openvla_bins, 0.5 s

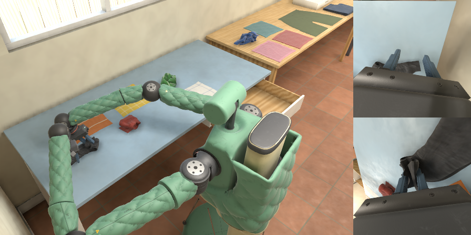R -501 146 1650, 51 61 61, -85 45 26, 22. L -522 225 1404, 1 75 66, -86 34 -38, 60. Base. Camera 2031, -1 -75 -66

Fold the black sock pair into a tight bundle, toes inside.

113 113 110 128 125 129 52 128 128 128 128 128 128 139 128 128 128
